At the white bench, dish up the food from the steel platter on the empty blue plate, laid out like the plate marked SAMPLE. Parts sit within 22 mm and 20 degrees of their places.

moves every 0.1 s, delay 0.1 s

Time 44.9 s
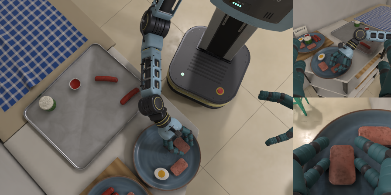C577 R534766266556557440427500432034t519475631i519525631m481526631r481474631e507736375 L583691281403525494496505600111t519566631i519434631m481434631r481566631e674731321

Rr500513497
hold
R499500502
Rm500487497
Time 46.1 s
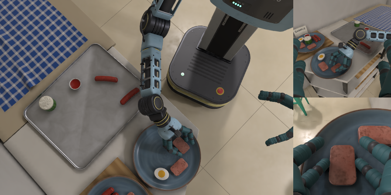C577 R534767266556557440427500432049t519468631i519532631m481527630r481473630e507736376 L583691281403525494496505600111t519566631i519434631m481434631r481566631e674731321

Rm500501500r500499500
Rm500501500r500498500
Rm500502500r500497500
R500497501m500503500r500497500
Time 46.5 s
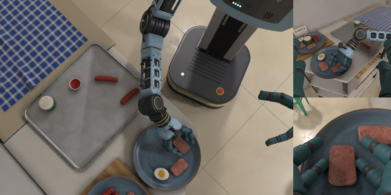C577 R534767266556557440427500432050t519467631i519533631m481529630r481471630e507736376 L583691281403525494496505600111t519566631i519434631m481434631r481566631e674731321

R499487501m500504501r500496501
R497476503m500504501
R487464508500503500500r500497501
R475460516500506500500
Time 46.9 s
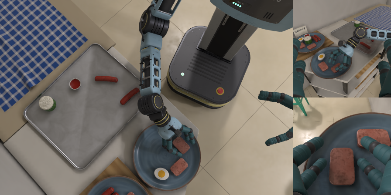C577 R534762266556557440427500432050t519467631i519534631m481532631r481468631e506736376 L583691281403525494496505600111t519566631i519434631m481434631r481566631e674731321

R461466525500510500500
R450476532500512500500
R444487536500515499500
R440492537500517499500
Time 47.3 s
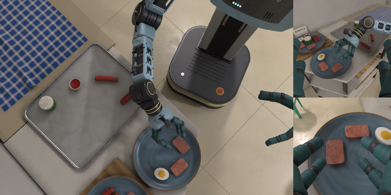C577 R521752273549557434420500440050t519467631i519534631m481533631r481467631e500736383 L583691281403525494496505600111t519566631i519434631m481434631r481566631e674731322

R439495538500518500500
R439496538500519500500
R439496539500520500500
R439496538500522500500
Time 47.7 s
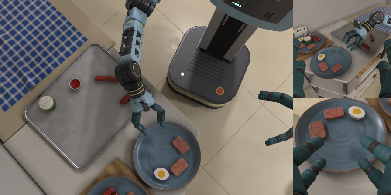C577 R502751285535557426410500457050t519467631i519534631m481533631r481467631e494736398 L583691281403525494496505600111t519566631i519434631m481434631r481566631e674731321

R439497538500522500500
R440497538500523500500
R440498538501523500500
R439499538501523501500
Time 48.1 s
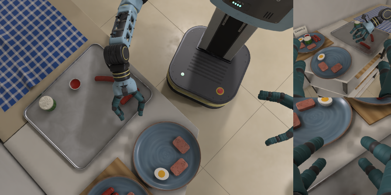C577 R483750296517557420402501479050t519467631i519534631m481533631r481467631e492735411 L583691281403525494496505600111t519566631i519434631m481434631r481566631e674731321

R439500538501522501500
R439501538500522501500e500492529
R439501538500521500500e501493525
R438501538500521500500
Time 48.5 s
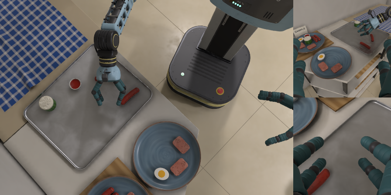C577 R464750307498558418400500503050t519467631i519534631m481533631r481467631e491733422 L583691281403525494496505600111t519566631i519434631m481434631r481566631e674731321

R438501538501520500500
R439501538501519501500
R442501536501517501500
R446501533500515501500
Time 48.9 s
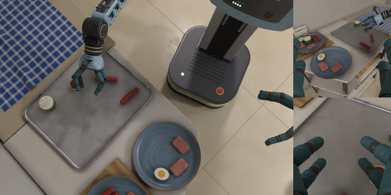C577 R444750319482558421403501523050t519467631i519534631m481533631r481467631e492731428 L583691281403525494496505600111t519566631i519434631m481434631r481566631e674731321

R456501528500512500500
R466501521500508500500
R480501514500505500500
R490500507
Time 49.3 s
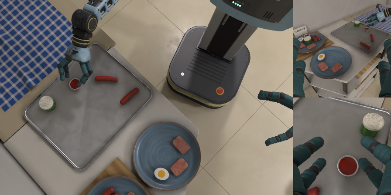C577 R430750327472558423406501534050t519467631i519534631m481533631r481467631e492730430 L583691281403525494496505600111t519566631i519434631m481434631r481566631e674731321

hold
hold
R500499501
hold
